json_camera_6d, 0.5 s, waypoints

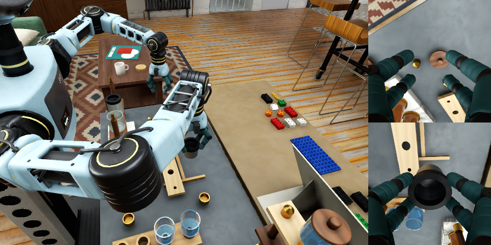R 22 67 716, -1 75 66, 97 -16 19, 39, tips 19 -27 131, 19 28 131, -19 28 131, -19 -27 131. L -112 -158 1047, -2 75 66, 98 16 -15, 38, tips 18 27 131, 19 -27 131, -19 -27 131, -19 28 131. Base. Camera 731, 2 -75 -67
{"right": {"position": [0.022, 0.067, 0.716], "rotation": [-0.246, -0.643, 0.725, 0.969, -0.156, 0.191], "gripper": 0.039, "thumb": [0.019, -0.027, 0.131], "index": [0.019, 0.028, 0.131], "middle": [-0.019, 0.028, 0.131], "ring": [-0.019, -0.027, 0.131]}, "left": {"position": [-0.112, -0.158, 1.047], "rotation": [0.214, -0.645, 0.733, 0.977, 0.158, -0.146], "gripper": 0.038, "thumb": [0.018, 0.027, 0.131], "index": [0.019, -0.027, 0.131], "middle": [-0.019, -0.027, 0.131], "ring": [-0.019, 0.028, 0.131]}, "base": [0.000, 0.000, 0.000]}

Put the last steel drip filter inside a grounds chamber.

{"right": {"position": [-0.131, -0.064, 0.743], "rotation": [-0.247, -0.647, 0.722, 0.969, -0.151, 0.196], "gripper": 0.023, "thumb": [0.018, -0.021, 0.130], "index": [0.019, 0.019, 0.128], "middle": [-0.019, 0.019, 0.129], "ring": [-0.019, -0.018, 0.128]}, "left": {"position": [-0.112, -0.159, 1.047], "rotation": [0.214, -0.645, 0.734, 0.977, 0.158, -0.146], "gripper": 0.039, "thumb": [0.018, 0.028, 0.131], "index": [0.019, -0.027, 0.131], "middle": [-0.019, -0.028, 0.131], "ring": [-0.019, 0.028, 0.131]}, "base": [0.000, 0.000, 0.000]}
